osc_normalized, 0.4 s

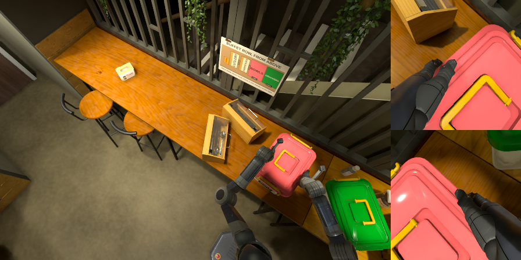R 604 176 217, 29 73 -62, 33 -68 -66, 29, tips 55 104 74, 27 142 98, 4 153 102, -17 145 97, -40 121 87. L 611 270 218, 15 -78 -61, -45 -60 66, 32, tips 55 -104 74, 27 -147 90, 4 -154 101, -18 -147 95, -40 -125 81. Base. Camera 84 434 1391, 32 27 -91, 58 -81 -4

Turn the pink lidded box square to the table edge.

[0.008, -0.006, 0.000, -0.003, 0.007, 0.102, 0.46, 0.000, 0.000, 0.000, 0.000, 0.000, 0.000, 0.000, 0.000, 0.000, 0.000, 0.000, 0.000, -0.004, 0.012, -0.014, -0.025, -0.005, -0.002, -0.009, -0.006, 0.110, 0.65, 0.000, 0.000, 0.000, 0.000, 0.010, 0.016, 0.000, 0.007, 0.015, -0.002, 0.014, 0.014, 0.000, 0.012, 0.016, 0.000, 0.000, 0.000]
